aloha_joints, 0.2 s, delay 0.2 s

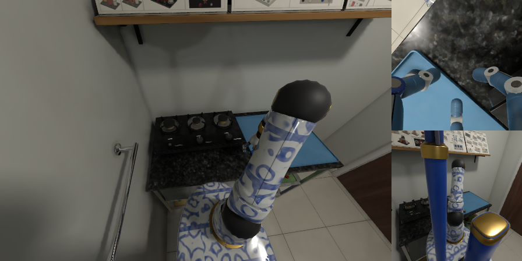R joints 34 25 -5 119 4 36 -57, 372 -241 97, 0 0 -100, 96 28 0, 51, tips 0 -34 146, 29 17 147, -29 17 146. Torso joints 581. Base. Camera 17 141 761, 64 -9 -76, -13 -99 0
[0.585, 0.442, -0.084, 2.079, 0.062, 0.625, -0.994, 0.36, 0.000, -0.034, 0.146, 0.029, 0.017, 0.147, -0.029, 0.017, 0.146, 0.581, 0.000, 0.000, 0.000]

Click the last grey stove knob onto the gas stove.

[0.859, 0.583, -0.014, 1.965, 0.000, 0.590, -1.475, 0.36, 0.000, -0.034, 0.146, 0.029, 0.017, 0.146, -0.029, 0.016, 0.146, 0.581, 0.000, 0.000, 0.000]
